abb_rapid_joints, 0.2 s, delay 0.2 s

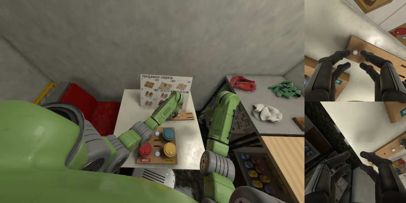R joints 5 -13 69 54 124 143 43, 501 -231 154, -1 0 -100, 24 97 0, 23, tips 18 -20 147, 18 20 146, -18 19 147, -18 -20 147. L joints -23 9 35 53 140 119 -62, 519 7 47, -1 0 -100, 70 -71 0, 23, tips 19 20 146, 18 -20 147, -18 -19 147, -18 20 146. Torso joints 727. Base. Camera 103 23 813, 54 19 -82, 33 -95 0
T_ROB_R: MoveAbsJ [4.5,-12.8,68.7,54.4,123.6,143.2,43.0], vmax, fine, tool0;
T_ROB_R: g_MoveTo 23.5;
T_ROB_R: Set_thumb [18.4,-19.7,146.9];
T_ROB_R: Set_index [18.4,19.7,146.3];
T_ROB_R: Set_middle [-18.4,19.3,146.7];
T_ROB_R: Set_ring [-18.4,-19.9,146.7];
T_ROB_L: MoveAbsJ [-23.5,9.3,34.5,52.7,139.7,119.2,-62.2], vmax, fine, tool0;
T_ROB_L: g_MoveTo 23.1;
T_ROB_L: Set_thumb [18.6,19.5,146.4];
T_ROB_L: Set_index [18.4,-19.5,146.6];
T_ROB_L: Set_middle [-18.4,-19.2,146.7];
T_ROB_L: Set_ring [-18.4,19.7,146.4];
Set_torso [726.7];
Set_base [0.0,0.0,0.0];

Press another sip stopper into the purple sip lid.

T_ROB_R: MoveAbsJ [4.9,-12.1,68.2,54.2,123.9,142.8,43.1], vmax, fine, tool0;
T_ROB_R: g_MoveTo 23.8;
T_ROB_R: Set_thumb [18.4,-19.6,147.0];
T_ROB_R: Set_index [18.4,19.9,146.2];
T_ROB_R: Set_middle [-18.4,19.7,146.8];
T_ROB_R: Set_ring [-18.4,-19.6,146.8];
T_ROB_L: MoveAbsJ [-23.5,9.8,32.9,52.4,141.1,116.7,-60.8], vmax, fine, tool0;
T_ROB_L: g_MoveTo 9.2;
T_ROB_L: Set_thumb [18.6,12.5,146.4];
T_ROB_L: Set_index [18.4,-11.1,146.7];
T_ROB_L: Set_middle [-18.4,-10.8,146.7];
T_ROB_L: Set_ring [-18.4,11.4,146.5];
Set_base [0.1,0.0,0.0];
